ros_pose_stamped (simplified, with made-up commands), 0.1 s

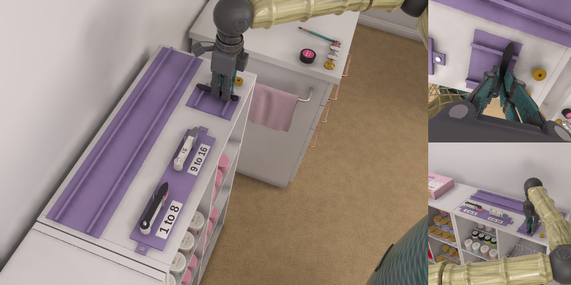R 729 -168 28, 0 0 -100, 32 -95 0, 13. Camera 289 515 862, 33 -51 -79, -77 -63 9
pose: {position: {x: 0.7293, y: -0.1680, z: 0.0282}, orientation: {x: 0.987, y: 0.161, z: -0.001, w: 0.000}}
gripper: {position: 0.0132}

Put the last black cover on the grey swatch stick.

pose: {position: {x: 0.7290, y: -0.1640, z: 0.0461}, orientation: {x: 0.989, y: 0.146, z: -0.001, w: 0.000}}
gripper: {position: 0.0003}
